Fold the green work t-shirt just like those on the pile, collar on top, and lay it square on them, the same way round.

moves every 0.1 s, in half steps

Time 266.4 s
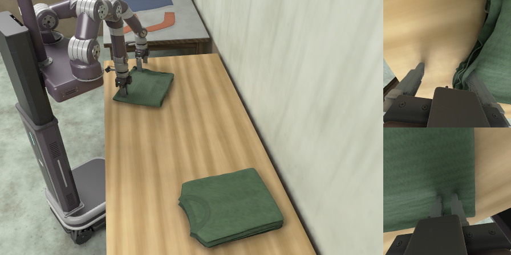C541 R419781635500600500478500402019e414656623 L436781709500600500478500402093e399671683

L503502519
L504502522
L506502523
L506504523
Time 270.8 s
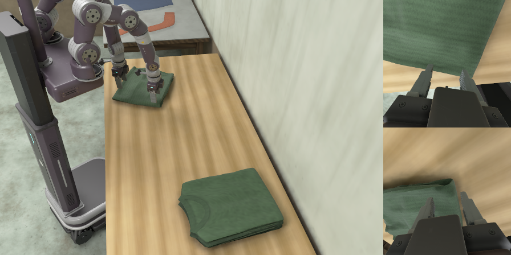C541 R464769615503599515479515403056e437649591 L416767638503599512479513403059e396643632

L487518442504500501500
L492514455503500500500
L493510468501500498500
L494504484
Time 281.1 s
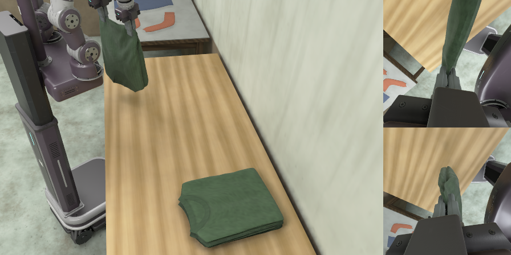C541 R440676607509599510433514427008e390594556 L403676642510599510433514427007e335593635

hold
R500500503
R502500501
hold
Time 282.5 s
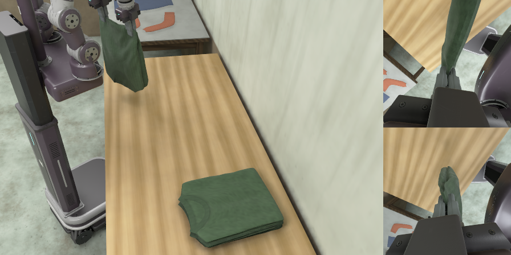C541 R440676608509599510433514427008e390594557 L403676642510599510433514427007e335593635

hold
hold
hold
B500498499
B500493497
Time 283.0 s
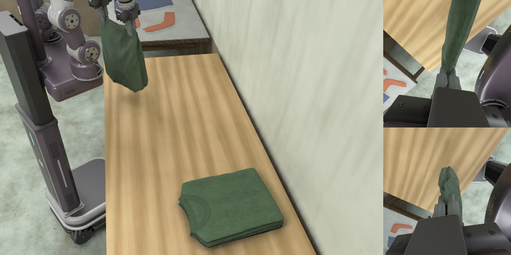C541 R441676607510599510433514427008e390594556 L403676642510599510433514427007e335593635

B500487494
B500480491
B499473489
B499467486
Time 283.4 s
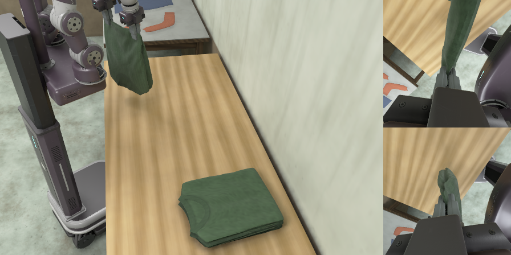C541 R448676597510599510431514429008e394594549 L411676633510599510431514429007e341593629

B499462483
B499457481
B499452479
B499447477
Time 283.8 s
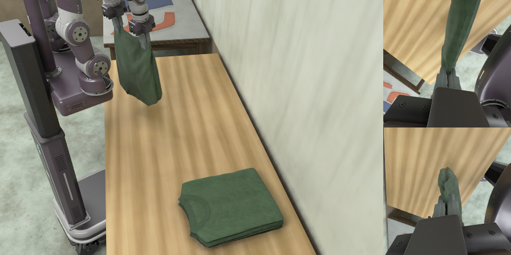C541 R460676576511599509426514434008e404594532 L426676614511599509426514434007e356593615

B498443475
B498439473
B498436472
B498433471
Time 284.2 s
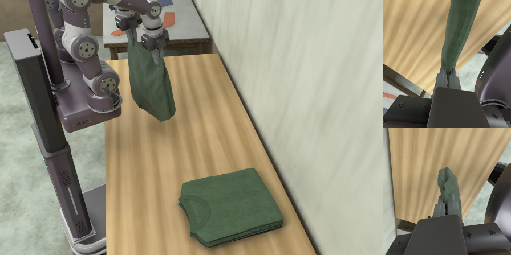C541 R476676545511599508421514440008e416594507 L446676585511599508421514440007e374593594

B498431470
B498431469
B497429469
B497429469
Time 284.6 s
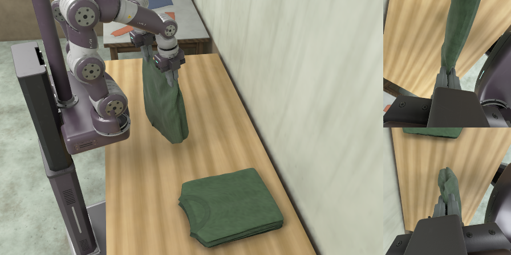C541 R491676509512599507416514448008e427594477 L464676552512599507416514448007e394593567

B497430469
B498432470
B498433471
B498436472
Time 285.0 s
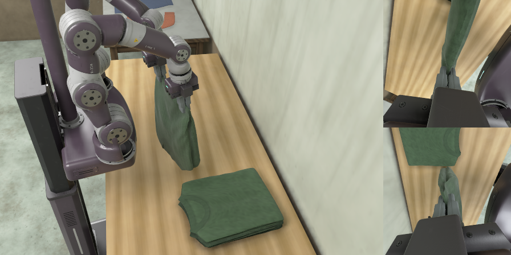C541 R501676472512599506411514456008e435594447 L479676517512599506411514456007e410593539

B498439473
B498442474
B498446476
B499451479
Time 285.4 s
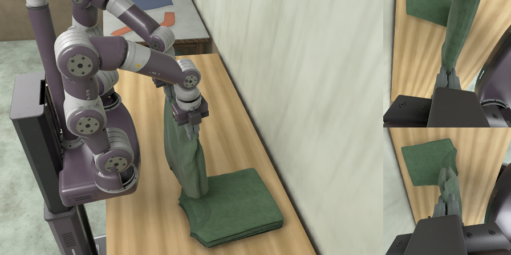C541 R507676441513599505408514463008e439594420 L489676488513599505408514463007e422593514

B499455481
B499461483
B499466485
B500473488
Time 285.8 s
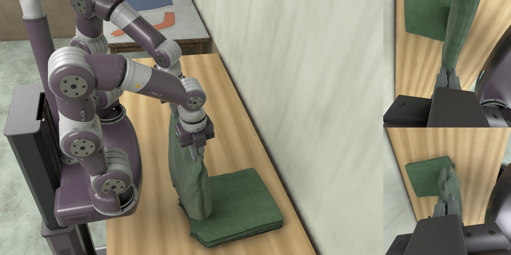C541 R510676420513599505406514468008e441594402 L494676468513599505406514468007e429593497

B500479490
B500485493
B500491496
hold
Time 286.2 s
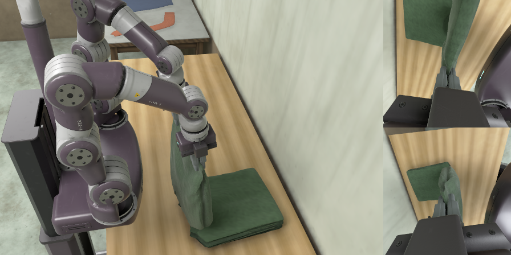C541 R511676413513599504406514470008e442594394 L495676461513599504406514470007e432593490

hold
hold
hold
hold
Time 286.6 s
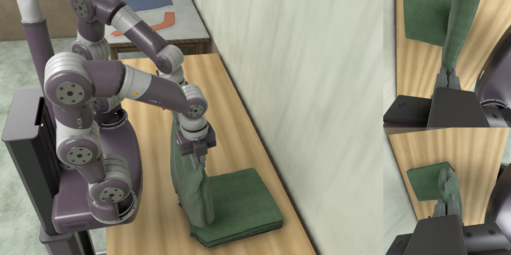C541 R511676414513599504406514470008e442594394 L495676462513599504406514470007e432593490

hold
hold
hold
hold
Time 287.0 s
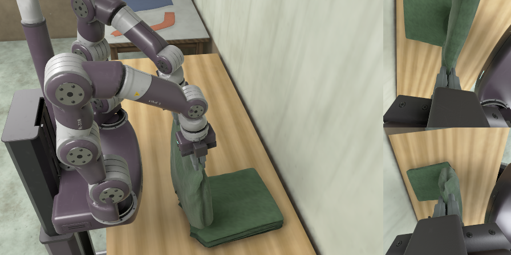C541 R511676413513599504406514470008e442594394 L495676462513599504406514470007e432593490

hold
hold
hold
hold
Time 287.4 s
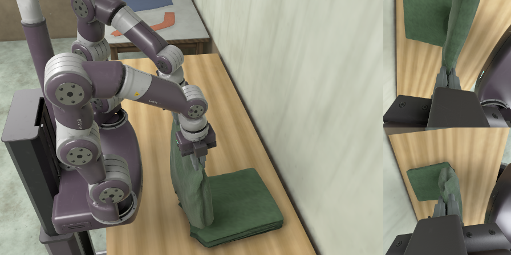C541 R511676413513599504406514470008e442594394 L495676462513599504406514470007e432593490

hold
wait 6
R490506499 L492504499
R480514496500502502500 L482510496500502502500
R470520495 L472518495
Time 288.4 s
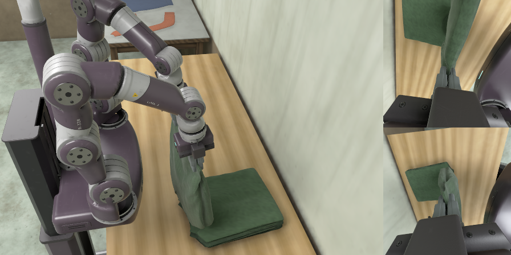C541 R509678413513599504405513470008e441594394 L494678461513599504406513470007e432593490

R466526495500502504500 L466526495500502504500e496496502
R466532495e498496500 L468532495e502492498
R474536496498500502500e496502498 L474536496498500504500e506494497
R484540497498500502500e508504501 L484540499
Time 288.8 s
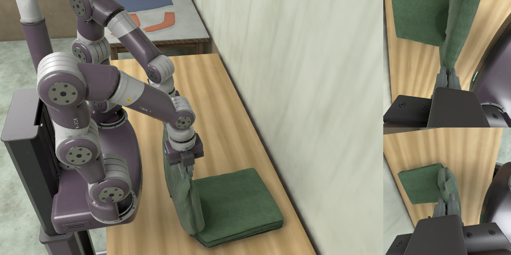C541 R502685412511599503405511470008e439593393 L487685460511599503405511470007e432592490

R496542500 L496542500
R504544502 L504544502
R508542503 L508544503
R514532503 L514534505
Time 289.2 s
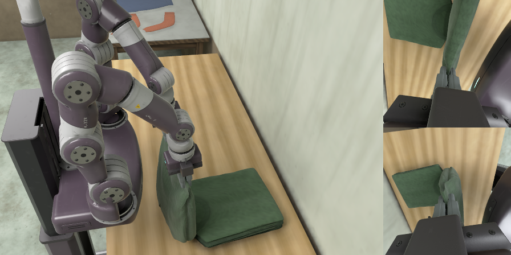C541 R502695412510599503405510470008e446593395 L487695460510599503405510470007e438593486

R520522506 L519522508
R531514511 L531516511
R543510514 L543510514
R553508517502500498500 L553508517500500498500
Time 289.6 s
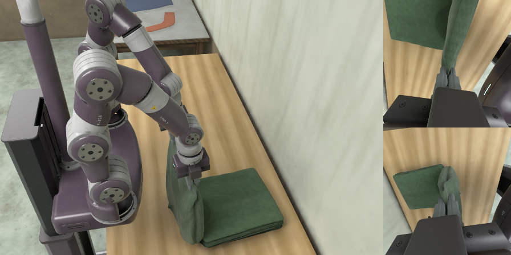C541 R509699414510599503405510470008e457593399 L494699462510599503405510470007e445594483

R560508520 L559508518
R560508520500500496500 L560508520
R556508519 L558508520502500496500
R550510519 L551512517
